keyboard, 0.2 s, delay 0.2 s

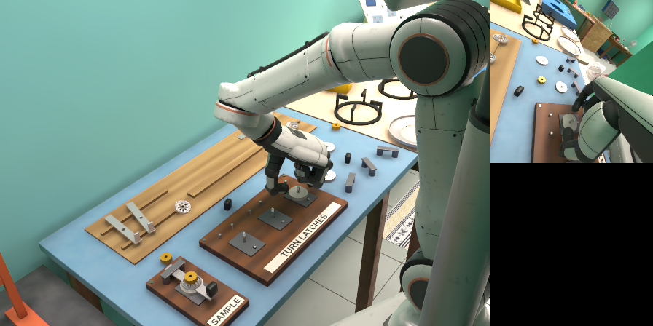R 90 704 893, 0 100 0, 95 0 32, 26, tips 24 34 155, 24 99 157, 9 64 92, -14 60 81, -31 59 73. Base. Camera 736, -2 57 82, 100 4 0

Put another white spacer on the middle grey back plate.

> d25 r3 w29 e6 z3 index 0 -1 -1 middle 0 -1 5 ring 0 0 3 little 1 -1 7
